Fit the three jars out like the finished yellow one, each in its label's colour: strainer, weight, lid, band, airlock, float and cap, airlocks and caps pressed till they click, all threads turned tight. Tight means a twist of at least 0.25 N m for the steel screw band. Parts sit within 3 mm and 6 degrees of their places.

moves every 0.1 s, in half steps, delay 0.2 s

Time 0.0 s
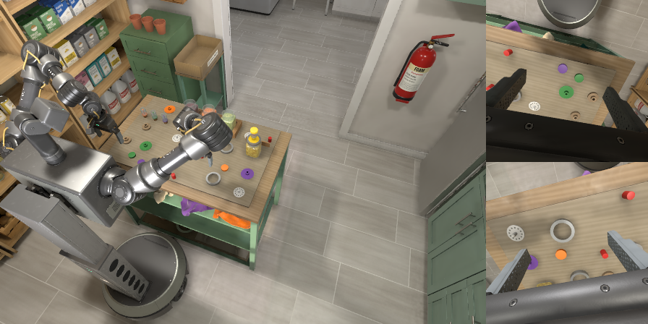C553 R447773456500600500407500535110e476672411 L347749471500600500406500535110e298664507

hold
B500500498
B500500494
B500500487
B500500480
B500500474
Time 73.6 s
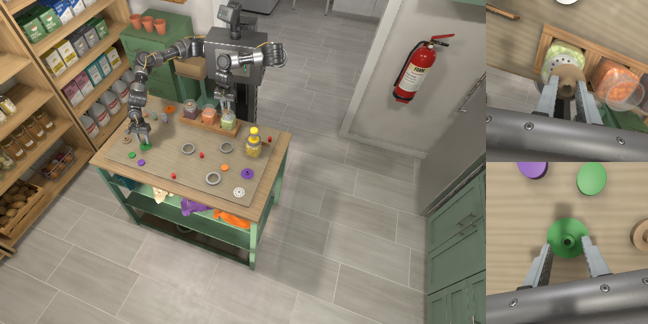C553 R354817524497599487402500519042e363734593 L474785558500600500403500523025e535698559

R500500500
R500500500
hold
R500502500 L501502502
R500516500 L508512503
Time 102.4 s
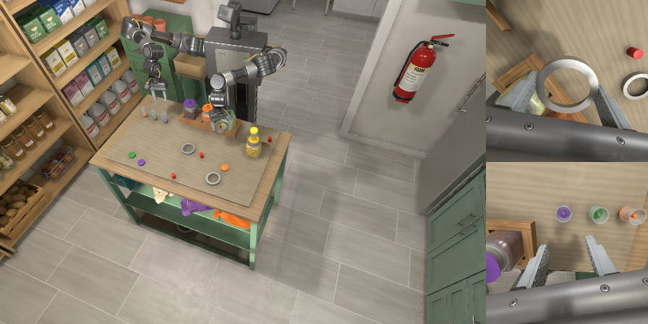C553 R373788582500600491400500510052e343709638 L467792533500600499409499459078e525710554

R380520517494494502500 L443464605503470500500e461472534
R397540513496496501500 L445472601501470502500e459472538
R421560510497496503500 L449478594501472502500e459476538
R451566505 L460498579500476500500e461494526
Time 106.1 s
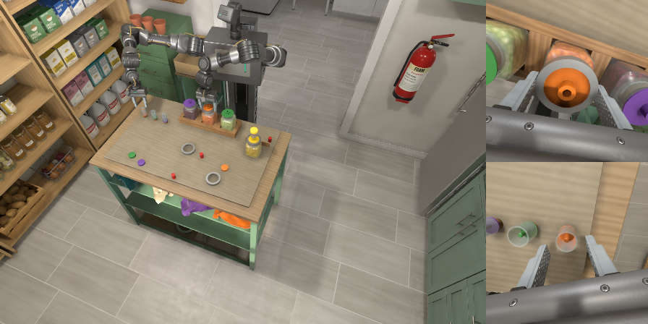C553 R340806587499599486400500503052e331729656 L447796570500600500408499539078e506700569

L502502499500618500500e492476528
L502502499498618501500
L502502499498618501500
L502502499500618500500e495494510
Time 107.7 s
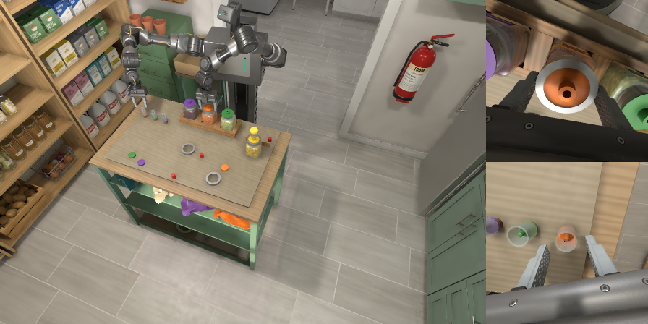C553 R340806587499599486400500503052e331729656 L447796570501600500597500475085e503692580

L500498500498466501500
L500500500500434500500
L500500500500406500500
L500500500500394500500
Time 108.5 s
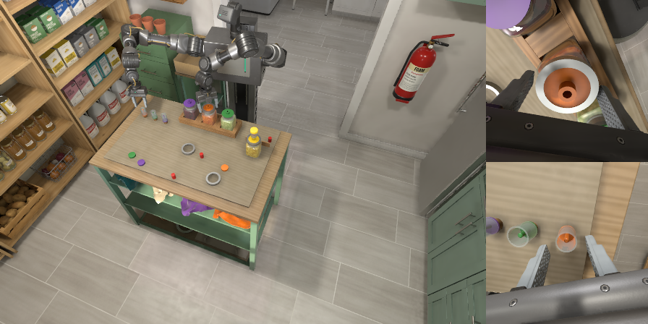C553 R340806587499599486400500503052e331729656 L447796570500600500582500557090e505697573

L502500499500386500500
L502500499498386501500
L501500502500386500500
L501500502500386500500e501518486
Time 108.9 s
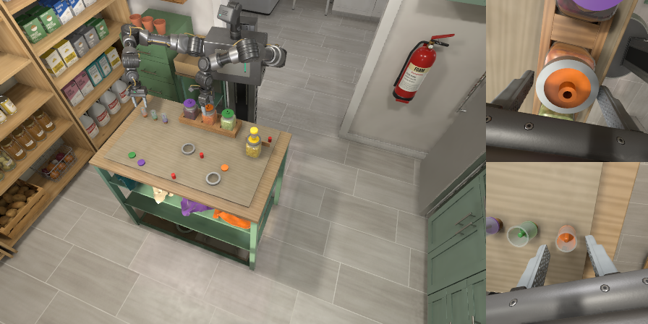C553 R340806587499599486400500503052e331729656 L447796570500600500527500596090e505701569

L500500500500386500500
L500500500500386500500
L500500500500386500500
L500500500500384500500
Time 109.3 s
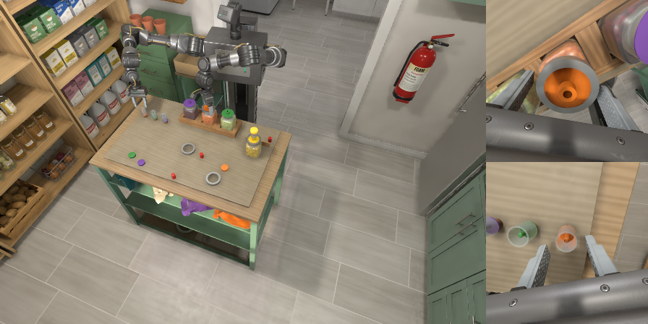C553 R340806587499599486400500503052e331729656 L447796570500600500450500587090e506705566

L500500500500384500500
L501500502500386500500e499502498
L501500502500386500500
L501500502500386500500e498490507
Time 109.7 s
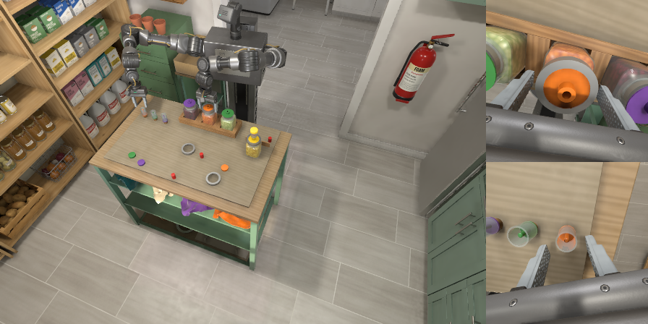C553 R340806587499599486400500503052e331729656 L447796570500600500401500516090e506710562

L501500502500386500500
L502500499500386500500e498494504
L500500500500386500500e498498501
L500500500500388500500e500500500
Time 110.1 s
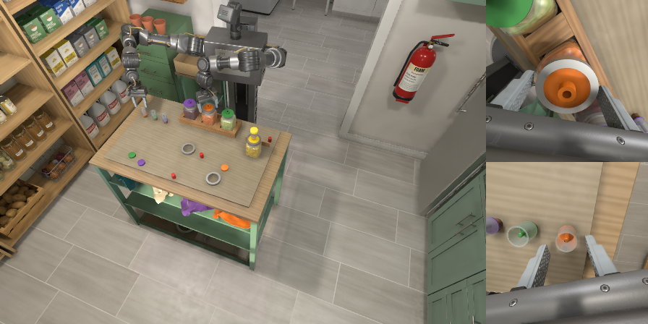C553 R340806587499599486400500503052e331729656 L447796570500600500414500449090e506709562

L500500500500386500500e500500500
L502500499501388502500
L502500499501406502500e502506496
L501500502500428500500e500492506
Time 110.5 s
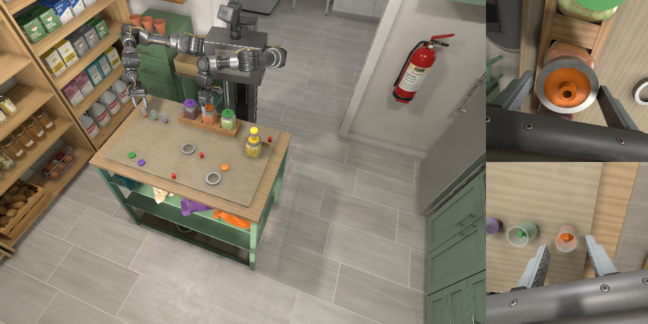C553 R340806587499599486400500503052e331729656 L447796570500600499476499403090e506709563

L500498500500460500500
L500498503500484500500
hold
L502500499500500500483
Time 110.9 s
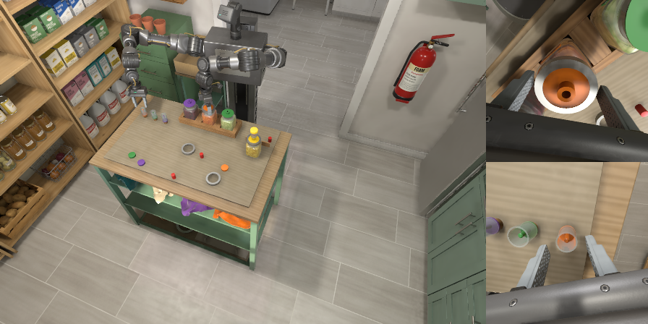C553 R340806587499599486400500503052e331729656 L447796570500600500527500404090e506709563

L502500499
hold
hold
hold
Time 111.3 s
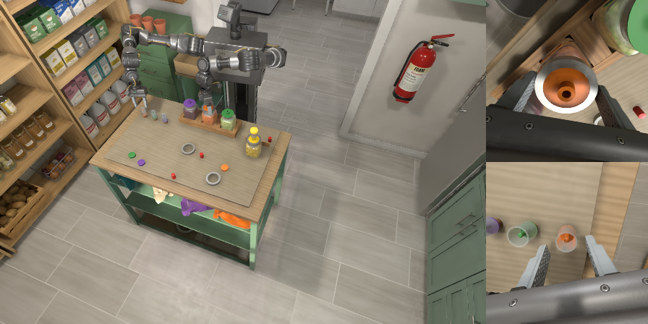C553 R340806587499599486400500503052e331729656 L447796570500600500528500404079e506709563

L500500500500500500494
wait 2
L500500500500534500500
L500500500500570500500e499482511
L500500500500600500500
L500500500500610500500
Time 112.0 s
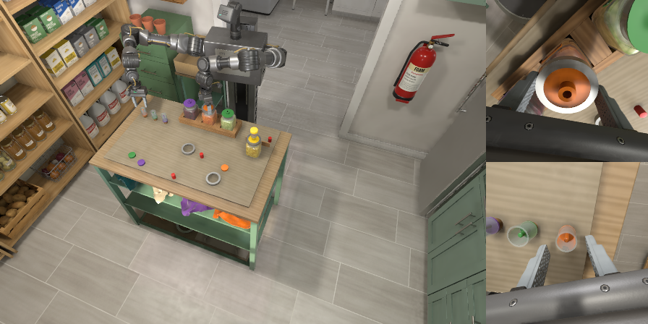C553 R340806587499599486400500503052e331729656 L447796570500600500522500402079e506709563

L502500499500618500500e497474521
L502500499500618500500
L500500500499618498500
L500500500499618498500
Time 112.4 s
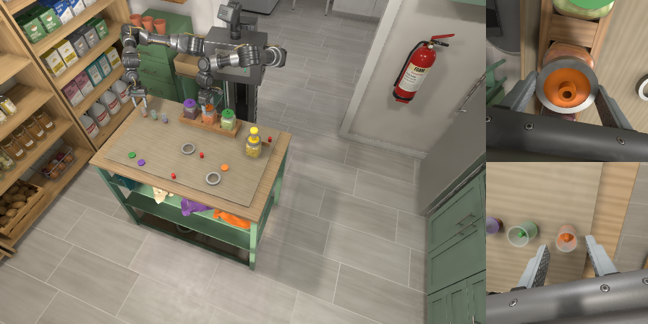C553 R340806587499599486400500503052e331729656 L447796570499600500451500413079e506704566

L502500499499620498500e493474525
L500500500500616500500
L500500500500616500500
R500500500 L500500500500618500500e492476528
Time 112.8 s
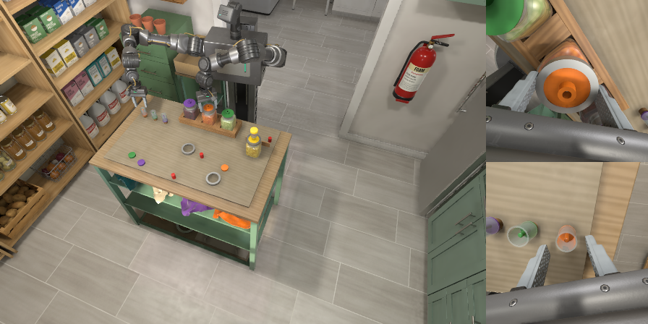C553 R340806587499599486400500503052e331729656 L447797570500600500403500477079e505699570

L500500500500620500500
L500500500497618500500
L500500500498616501500e496492511
L502500499500616500500e500500500
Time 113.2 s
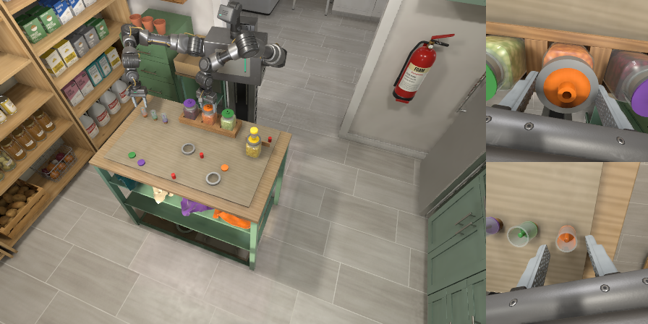C553 R340806587499599486400500503052e331729656 L447797570500600501417500555079e504695575

L502500499500618500500e502502499
L502500499500618500500e502502496
L502500499500618500500
L502500499500618500500e502500499
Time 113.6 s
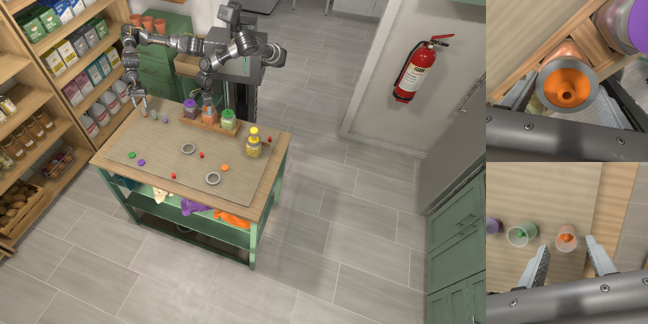C553 R340806587499599486400500503052e331729656 L447797570500600500483500599079e503694577

L502500499498618501500e502500499
L500500500500616500500e502502496
L500500500500602500500
L500500500500580500500e500498503
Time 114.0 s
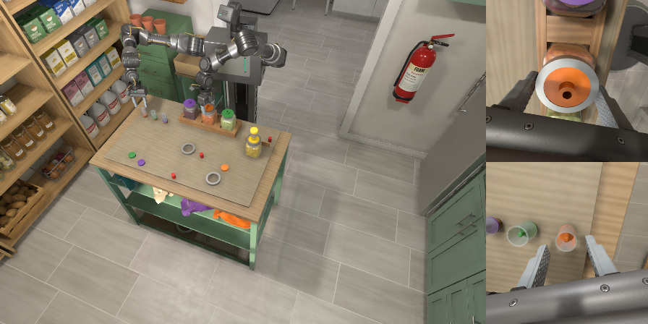C553 R340806587499599486400500503052e331729656 L447797570500600500558500581080e503694576

L500500500500548500500
hold
hold
L500500500500506500504
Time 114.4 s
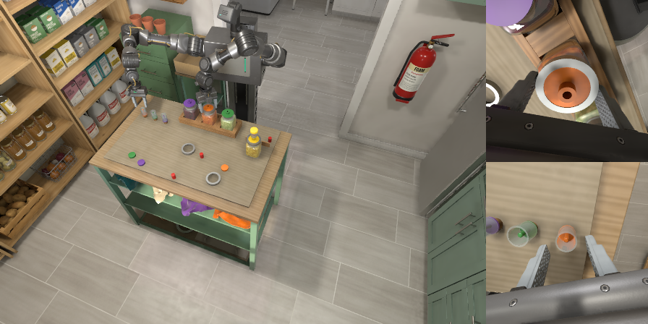C553 R340806587499599486400500503052e331729656 L447797570500600500591500541080e503694576

hold
L500500500500504500500
hold
hold
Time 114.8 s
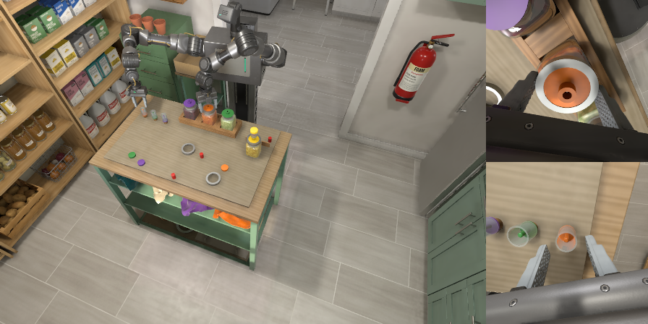C553 R340806587499599486400500503052e331729656 L447797570500600500592500539079e503694577

L500500500500526500490
L500500500500548500500e502502499
L500500500500568500500e502504496
L500500500500572500500
L500500503500568500500
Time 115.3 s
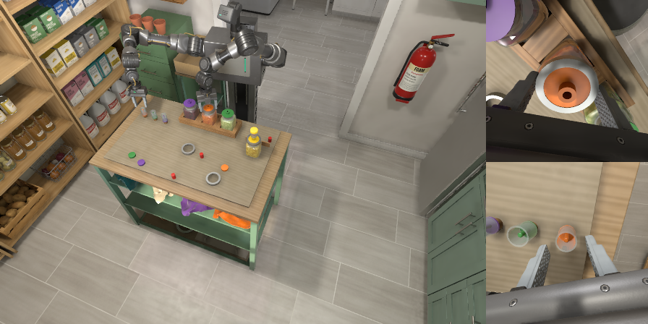C553 R340806587499599486400500503052e331729656 L447797570500600500599500515079e503694576

L501500502500556500500
L501500502500536500500
hold
hold
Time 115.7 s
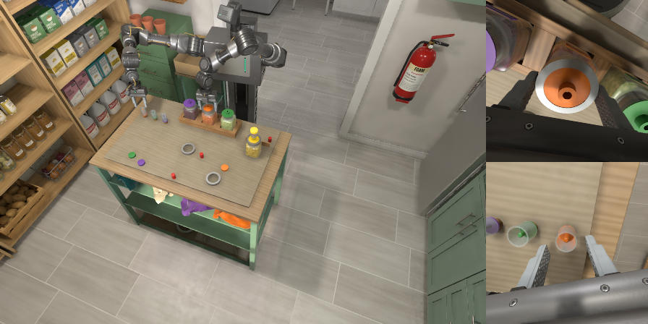C553 R340806587499599486400500503052e331729656 L447797570500600500598500482079e503693578

hold
R502514499 L500500500500504500513
R503532497
R503546497
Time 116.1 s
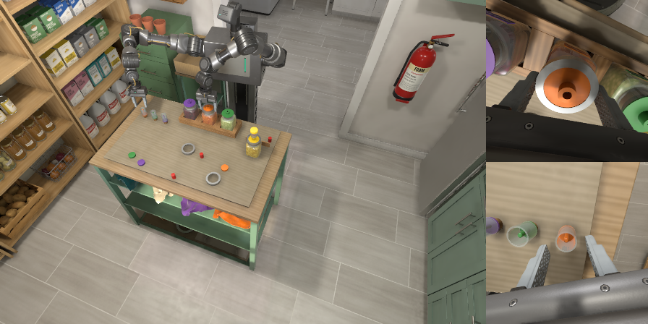C553 R340806587499599486400500503052e331729656 L447797570500600500598500479078e503693578

R502548499e493530495 L500500500500498500500
R500538500e495526497 L502500499500472500500
R500520500500500500472e497514497 L501500502500440500500
L501500502500414500500
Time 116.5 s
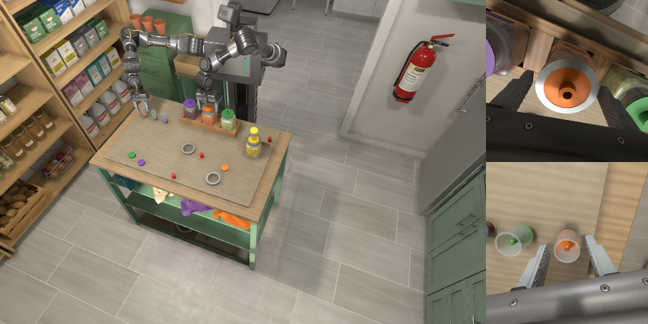C553 R341815587499599486400500503052e331732654 L447797570500600500598500481091e503693578

L502498499500404500500
L502500499500414500500
L500496500500434500500
L501484502500464500500
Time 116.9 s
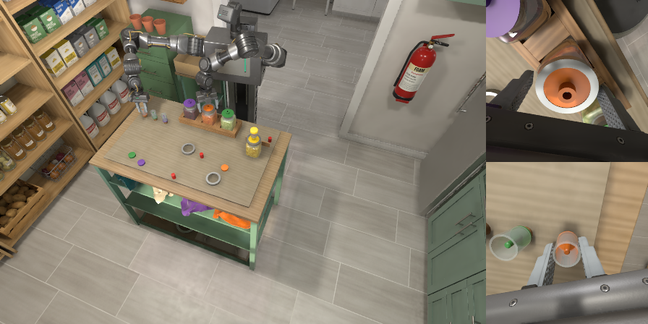C553 R341816586499599486400500503033e330734654 L447797570500600500590500544091e504696574

L500466500500486500500
R501484502 L500442497501494502500
R501464502 L501426492503490503500
R507430499 L505440475505482506500
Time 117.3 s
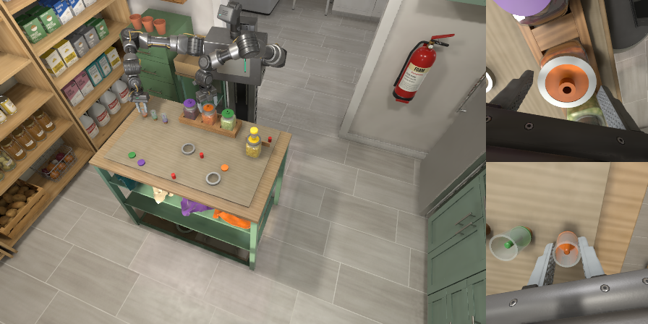C553 R341816586499599486400500503033e330734654 L447793570500600500581500558091e505696573

R516406497 L508468454508474506506
R540398492500498500500 L511500427511466509500
R566406488e523432480 L511520409512462511500
R590428485503498500500e530422471 L510532401510462512500
